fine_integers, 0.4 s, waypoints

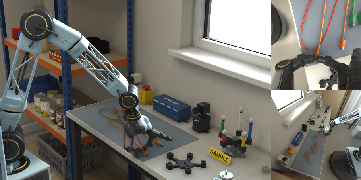R 532 -303 762, 24 -7 -97, 93 -27 25, 2, tips 0 -16 157, 30 120 161, 0 9 158, -30 124 158. Camera -642 -1431 1688, 66 66 -37, 71 -71 0
53200,-30311,76181,23450,17570,2283,194,0,-1596,15682,3034,12040,16080,0,928,15832,-3034,12371,15796

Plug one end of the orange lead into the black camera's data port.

53965,-30556,75520,23506,17529,2260,368,0,-1443,15780,3034,12527,15694,0,1276,16022,-3034,12426,15752
